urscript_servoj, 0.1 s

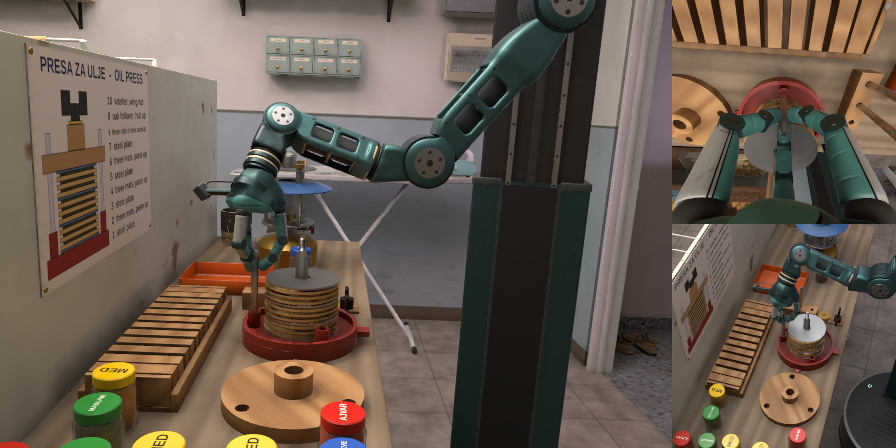R joints 74 31 78 35 -88 123, 282 -459 111, 0 0 -100, -98 20 0, 9, tips 0 -12 152, 11 6 152, -11 6 152. Torso joints 739. Base. Camera 1172 -85 374, -95 -25 -20, -26 96 4
servoj([1.2829, 0.5366, 1.3635, 0.6067, -1.5299, 2.1511])
rq_move(240)
set_thumb([0.000, -0.012, 0.152])
set_index([0.011, 0.006, 0.152])
set_middle([-0.011, 0.006, 0.152])
set_torso([0.739])
set_base([0.000, 0.000, 0.0000])

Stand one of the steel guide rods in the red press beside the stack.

servoj([1.2829, 0.5358, 1.3668, 0.6065, -1.5319, 2.1524])
rq_move(238)
set_thumb([0.000, -0.014, 0.151])
set_index([0.012, 0.007, 0.152])
set_middle([-0.012, 0.007, 0.151])
set_base([0.000, 0.000, 0.0002])
